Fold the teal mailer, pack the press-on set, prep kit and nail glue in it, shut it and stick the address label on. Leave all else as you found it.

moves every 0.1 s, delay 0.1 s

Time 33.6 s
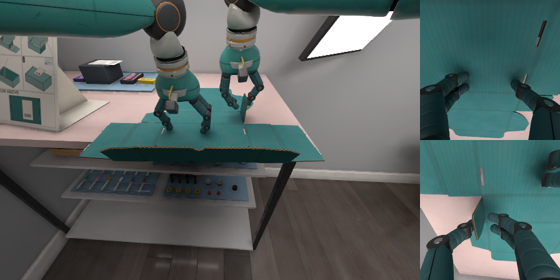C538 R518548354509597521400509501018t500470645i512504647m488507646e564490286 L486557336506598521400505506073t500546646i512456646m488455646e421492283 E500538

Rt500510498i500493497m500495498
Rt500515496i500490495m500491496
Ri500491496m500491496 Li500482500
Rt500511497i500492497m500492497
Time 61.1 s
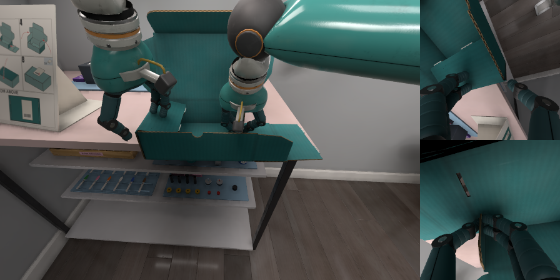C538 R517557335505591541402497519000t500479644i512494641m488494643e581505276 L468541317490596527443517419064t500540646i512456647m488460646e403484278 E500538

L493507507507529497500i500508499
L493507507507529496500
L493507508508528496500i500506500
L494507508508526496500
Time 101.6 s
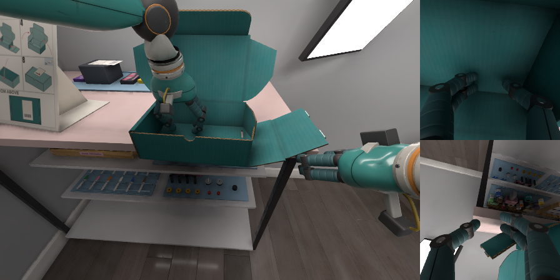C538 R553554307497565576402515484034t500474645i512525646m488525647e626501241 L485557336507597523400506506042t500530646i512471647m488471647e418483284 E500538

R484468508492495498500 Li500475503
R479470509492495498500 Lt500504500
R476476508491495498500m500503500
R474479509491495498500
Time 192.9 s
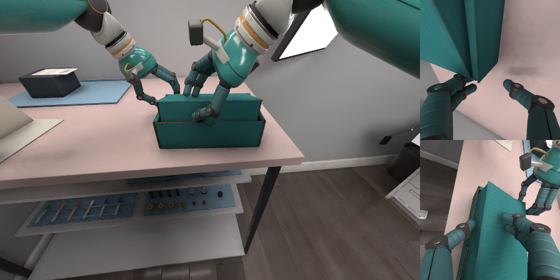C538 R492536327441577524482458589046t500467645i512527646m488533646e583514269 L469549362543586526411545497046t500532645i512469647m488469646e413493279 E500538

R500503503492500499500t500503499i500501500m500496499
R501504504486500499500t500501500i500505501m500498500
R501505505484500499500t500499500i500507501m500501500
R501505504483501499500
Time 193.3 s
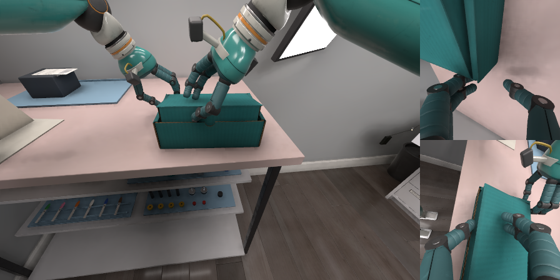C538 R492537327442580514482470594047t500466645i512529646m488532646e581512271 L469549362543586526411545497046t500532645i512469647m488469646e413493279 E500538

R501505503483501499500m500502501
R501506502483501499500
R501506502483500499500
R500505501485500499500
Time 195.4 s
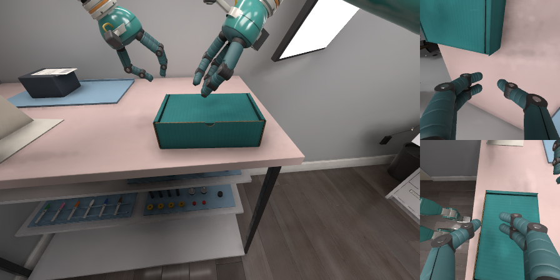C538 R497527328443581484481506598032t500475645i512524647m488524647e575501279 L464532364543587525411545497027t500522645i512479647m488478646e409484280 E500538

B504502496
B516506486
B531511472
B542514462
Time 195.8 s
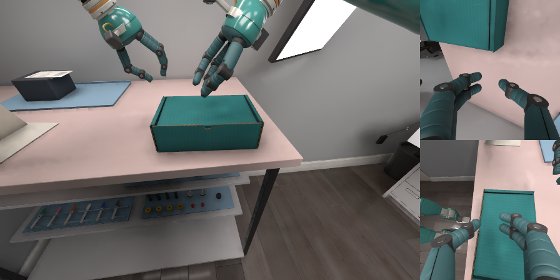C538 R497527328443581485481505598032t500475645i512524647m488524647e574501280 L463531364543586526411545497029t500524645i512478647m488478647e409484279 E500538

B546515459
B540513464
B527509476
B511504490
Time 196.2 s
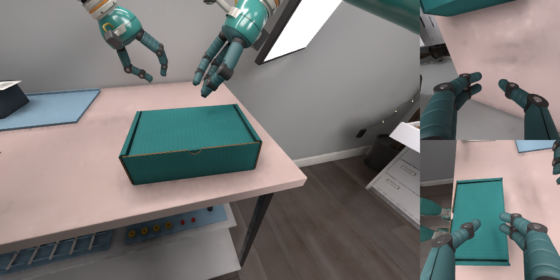C538 R497528327443581484481506598032t500475645i512524647m488524647e575501277 L464532364543587525411545497029t500524645i512478647m488478647e410483277 E500538

hold
hold
hold
hold
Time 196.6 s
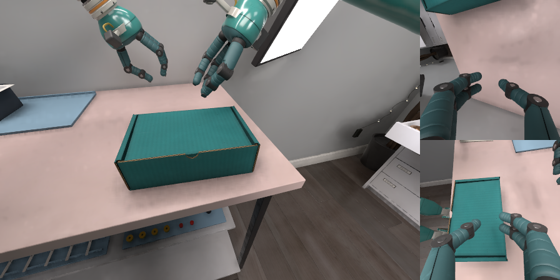C538 R497527328443581485481506598032t500475645i512524647m488524647e574501280 L464531364543587525411545497029t500524645i512478647m488478647e409484281 E500538

hold
hold
hold
hold
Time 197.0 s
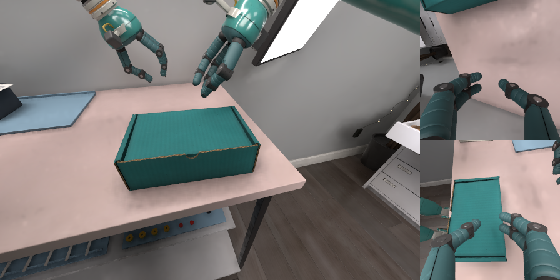C538 R497527327443581484481506598032t500475645i512524647m488524647e575501279 L464532364543587525411545497029t500524645i512478647m488478647e409484281 E500538

hold
R509498501511489496500 L486496520515493503500
R519496502522477493500 L472489538530486506500
R523495502525472491500 L467479540536483504500
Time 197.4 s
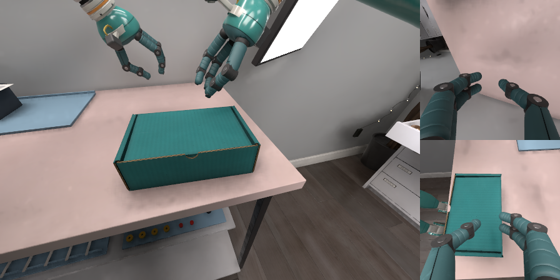C538 R500527328448584488471496595032t500475645i512524647m488524647e575500279 L459530370538583540410543497029t500524645i512478647m488478647e407484279 E500538

R522497502524471490500 L469472535536483501500
R521496502522471489500 L469466527534482497500
R521496503520472488500 L469463519531481494500
R521496503518471487500 L464465511527478489500
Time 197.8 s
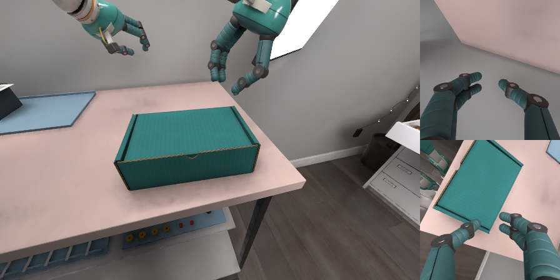C538 R510525329464593500432473568032t500475645i512524647m488524647e582495280 L445517385520552583411545494029t500524645i512478647m488478647e397488272 E500538

R522497502517470486500 L457468505525475485500
R522496502517469484500 L450477498522472482500
R522496502515468483500 L445487492518471480500
R522496502513468482500 L443497487515472479500
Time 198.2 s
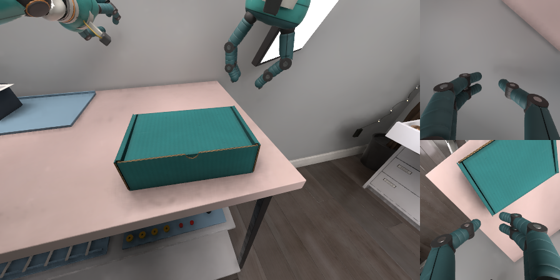C538 R520524331482597513405479524032t500475645i512524647m488524647e588489280 L424505386493520598429567481029t500524645i512478647m488478647e396504264 E500538

R522497503512469482500 L443504483513473479500
R516498502508477486500 L445511479512473480500
R508499501504487492500 L448516476511473481500
R503500500 L451520473511474482500
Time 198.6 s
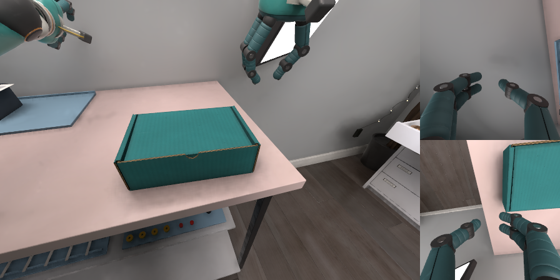C538 R528522332497597523401500484032t500475645i512524647m488524647e592483280 L399507378459509591462589474029t500524645i512478647m488478647e403519257 E500538

L453523470511474482500
R500500500500500500500 L457525466511475484500
R500500500 L461526464511475486500
L465528462511476487500e513513490
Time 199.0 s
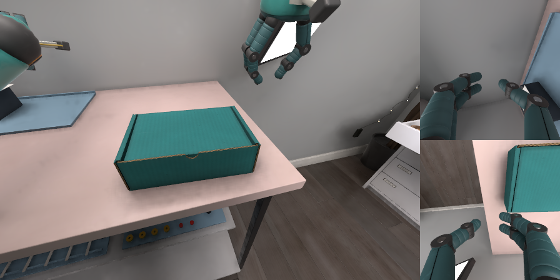C538 R528522332498597524402502482032t500475645i512524647m488524647e593483280 L379517364431510571494598480029t500524645i512478647m488478647e411528251 E500538

L468528460511476488500e511511491
L468529459511475489500
L470529460511476489500
L480519473508484493500
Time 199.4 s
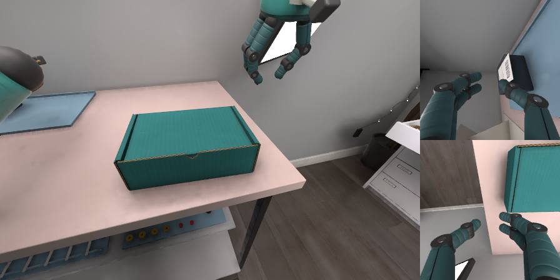C538 R528522332498597524402502482032t500475645i512524647m488524647e593483280 L364529346412515544516599499029t500524645i512478647m488478647e417534247 E500538

L492507489503494497500
L499501498
hold
hold
hold
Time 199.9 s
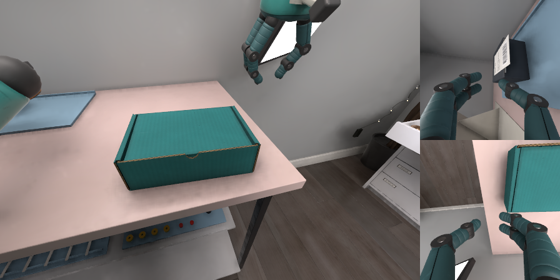C538 R528522332498597524402502482032t500475645i512524647m488524647e593483280 L361533340408517537520598505029t500524645i512478647m488478647e418535246 E500538

L497511506500499500500
L493521511
L491522514500499500500
L491517515500499500500
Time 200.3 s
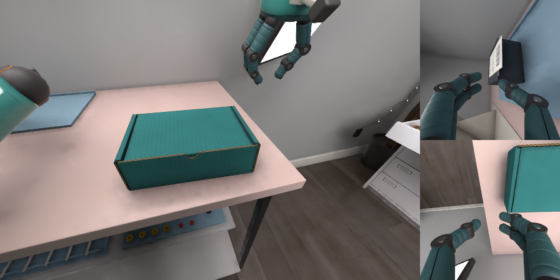C538 R528522332498597524402502482032t500475645i512524647m488524647e593483280 L359538343408517535520598505029t500524645i512478647m488478647e419533248 E500538

L490509517
L489504519
L488501521
L489501519
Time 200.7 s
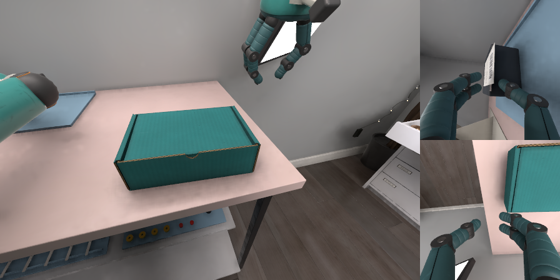C538 R528522332498597524402502482032t500475645i512524647m488524647e593483280 L354542351408517535520598506029t500524645i512478647m488478647e418527256 E500538

L493500512
hold
hold
hold
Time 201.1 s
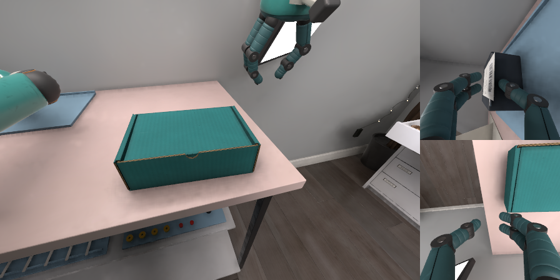C538 R528522332498597524402502482032t500475645i512524647m488524647e593483280 L352542355408517535520598506029t500524645i512478647m488478647e418521262 E500538

hold
hold
L501500500
L501500499
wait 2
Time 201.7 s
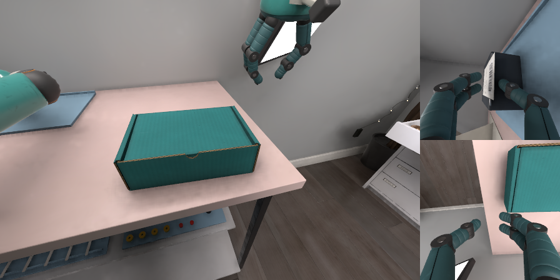C538 R528522332497597524402502482032t500475645i512524647m488524647e593483280 L352542355408517535520598505029t500524645i512478647m488478647e418522262 E500538

hold
Lt500495500i500505500m500505500
hold
Li500505500m500506500
Lt500495500i500505500m500506500
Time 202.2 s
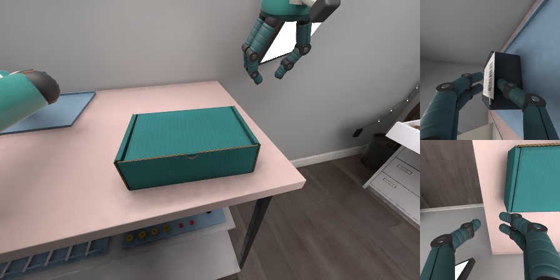C538 R528522332497597524402502482032t500475645i512524647m488524647e593483280 L352542355408517535520598505021t500520645i512481647m488482647e418522262 E500538

Li500505500m500506500
Lt500496500i500505500m500506500
Lt500495500i500505500m500506500
Li500505500m500506500
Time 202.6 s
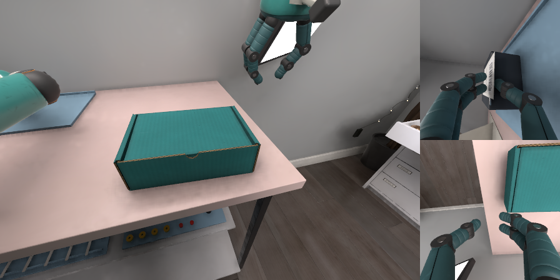C538 R528522332498597524402502482032t500475645i512524647m488524647e593483280 L352542355408517535520598505010t500515645i512487647m488488647e418522262 E500538

Lt500495500i500505500m500506500
Lt500495500i500505500m500505500
Lt500495500i500505500m500501499
Lt500499500i500501500m500503499
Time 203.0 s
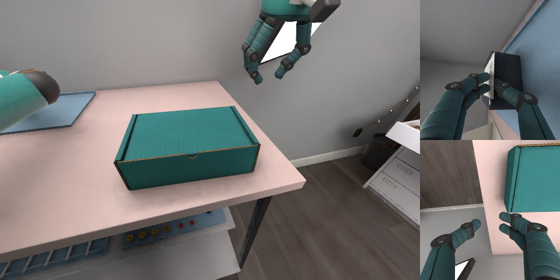C538 R528522332497597524402502482032t500475645i512524647m488524647e593483280 L352542355408517535520598505000t500510646i512492647m488493648e418522262 E500538

Lt500496498i500503498m500507497
Lt500491495i500506496m500511495
Lt500488494i500508496m500512495
hold
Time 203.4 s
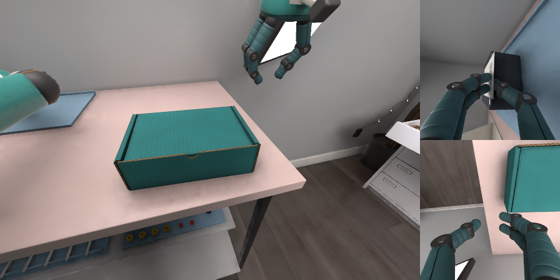C538 R528522332498597524402502482032t500475645i512524647m488524647e593483280 L352542355408517535520598505000t500508645i512495645m488494647e418522262 E500538

L499496500500500498500m500512495
L496489499501500495500
L493484498502499493500
L490481497503499492500i500507497m500509496
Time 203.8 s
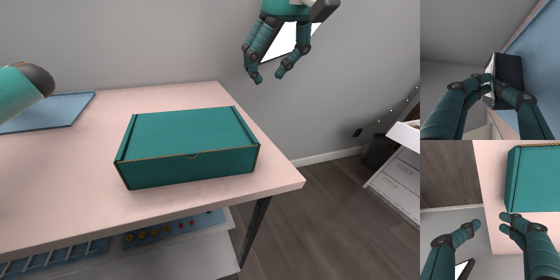C538 R528522332497597524402502482032t500475645i512524647m488524647e593483280 L352540355409522535525597506000t500509645i512497645m488497646e417522261 E500538

L488478497503500493500i500504498
L489478497502500494500t500487494m500506497
L490478497502500496500i500502499
L491477497i500504498m500507496
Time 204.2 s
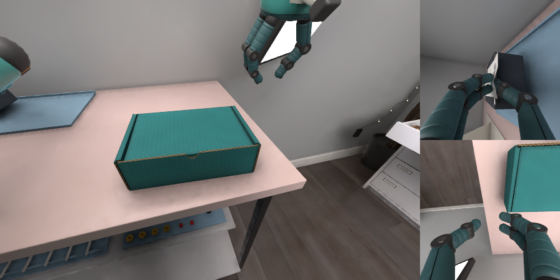C538 R528522332498597524402502482032t500475645i512524647m488524647e593483280 L348534354412531535536593509000t500511646i512498644m488498645e416522261 E500538

L493477498
L495477498i500505498m500507497
L496483497t500490495
L497479499i500506497
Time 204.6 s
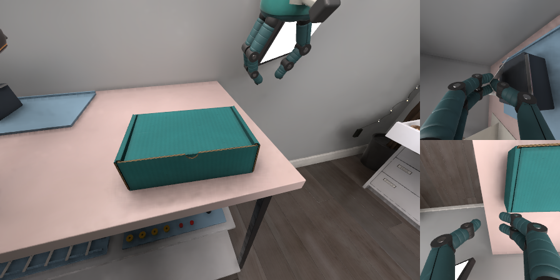C538 R528523332497597524402502482032t500475645i512524647m488524647e593483280 L345524353412530536536593510000t500508645i512498644m488499645e413521261 E500538

L506479497500502500500t500494498i500503499m500505498
L520482494500505499500
L533489490500509498500e505518483
L542493487500512498500t500493497i500504498
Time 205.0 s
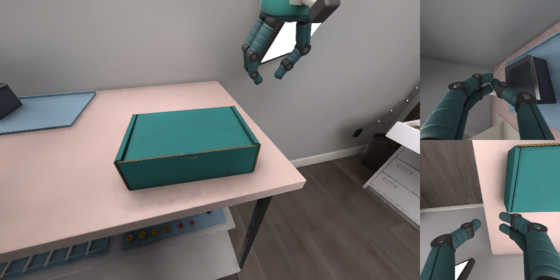C538 R528523332497597524402502482032t500475645i512524647m488524647e593483280 L350516351414531541538592508000t500508645i512498645m488499645e413522260 E500538

L547497486501514498500m500506497
L548498486501515498500t500492496i500506497m500507497
L548498486501515498500t500490495m500508496
L548498486500514497500i500507497e508516479
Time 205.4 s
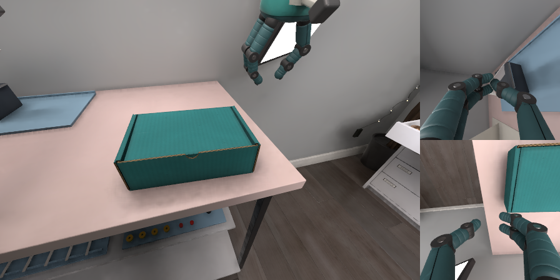C538 R528523332497597524402502482032t500475645i512524647m488524647e593483280 L370514346426533558541591501000t500508645i512498644m488499645e417532250 E500538

L548498486500514497500
L548497486501514498500
L547497486501514498500
L547497486501514497500
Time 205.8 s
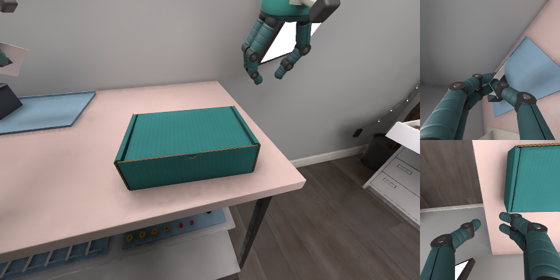C538 R528522332497597524402502482032t500475645i512524647m488524647e593483280 L391512340441534573543590493000t500508645i512498645m488499645e422538241 E500538

L547498487501515497500e506508484
L546499487500515498500t500494497i500504498m500506497e504507485
L545499486500514498500t500493497i500505498e506506487
L545499487501514498500t500494497i500504498e508506488
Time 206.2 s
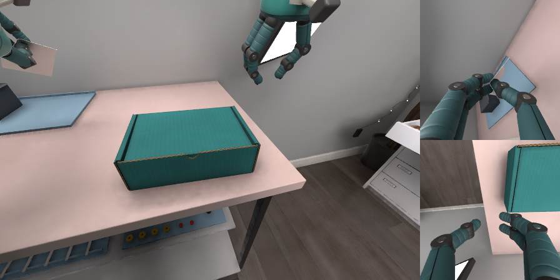C538 R528522332498597524402502482032t500475645i512524647m488524647e593483280 L412511334459536584544588484000t500508645i512498645m488499645e425542234 E500538

L544499487501514498500e507505488
L544499487501513498500e507504489
L543499488501513498500
L543501488500513498500
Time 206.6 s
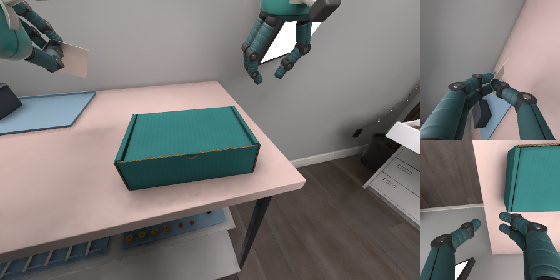C538 R528522332498597524402502482032t500475645i512524647m488524647e593483280 L432511329478535591543587477000t500509645i512498645m488499645e428545229 E500538

L543501488500514497500
L543500488501514497500
L543501488501513498500
L543501487500513498500
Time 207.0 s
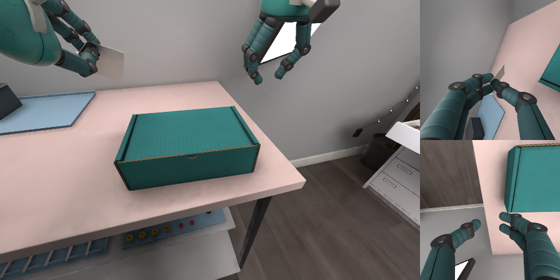C538 R528523332498597524402502482032t500475645i512524647m488524647e593483280 L451511324498534594540586469000t500509645i512498645m488499645e432546225 E500538

L543500488500514498500e502501496
L542500488501514498500e501501497
L542501488501513498500e503501497
L543502488500513498500
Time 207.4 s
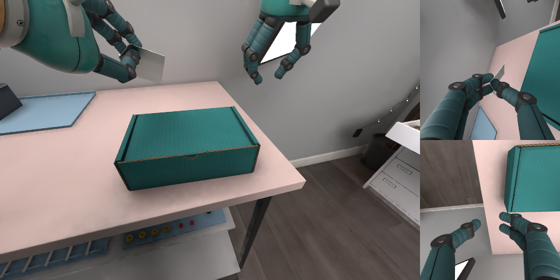C538 R528523332497597524402502482032t500475645i512524647m488524647e593483280 L470511319517533593536585463000t500509645i512498645m488499645e434547222 E500538

L543500488501514498500
L542501488501514498500
L533501491500510498500
L516500496500505499500
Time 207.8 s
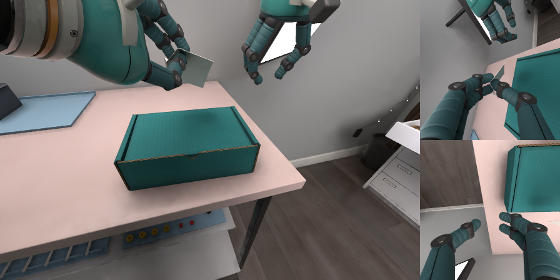C538 R528523332498597524402502482032t500475645i512524647m488524647e593483280 L489511313536532588531585457000t500509645i512498645m488499645e437547222 E500538

hold
Lt500495498i500505497
hold
hold
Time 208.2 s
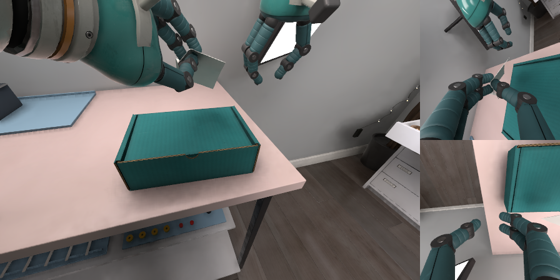C538 R528523332498597524402502482032t500475645i512524647m488524647e593483280 L491511313538531587530585456000t500509645i512499644m488499645e438547222 E500538

R494500499497500499500 L499506501497494493500
R488500498494500499500 L499513501494488486500
R486500498493500499500 L499517500493485483500
R487500498493500499500 L499516501494485483500e523501475
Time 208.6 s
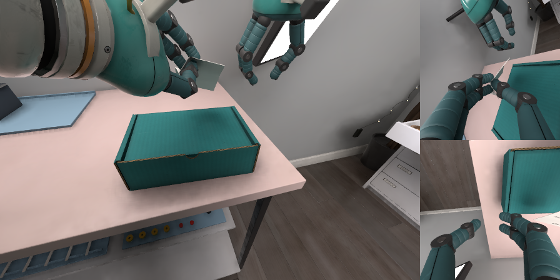C538 R525523331498598518402502481032t500475645i512524647m488524647e589482281 L491515313532532589546577456000t500509645i512499644m488499645e443548217 E500538

R486501498492500498500 L499516501495488486500e509501484
R486501498492500498500 L499516501496491489500e501501490
R486501497492500499500e482493507 L499516500497494493500e498501490
R486500497493501499500e483489506 L500515499
